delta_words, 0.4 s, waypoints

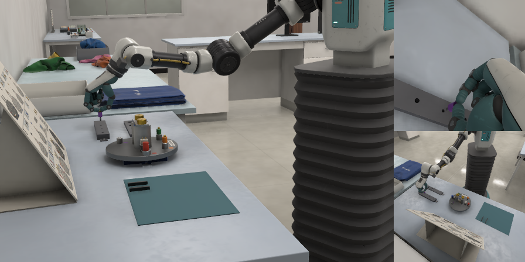R -324 349 1618, 0 100 0, -100 0 -10, 0, tips 18 37 106, 19 53 108, 6 44 63, -10 42 57, -21 41 52. Base. Camera 407, -1 25 97, 100 2 0

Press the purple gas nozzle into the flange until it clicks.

R right 25 up 18 near 66 ccw 16t501505497i501495497m500501499r500500500l501500500 B500500500
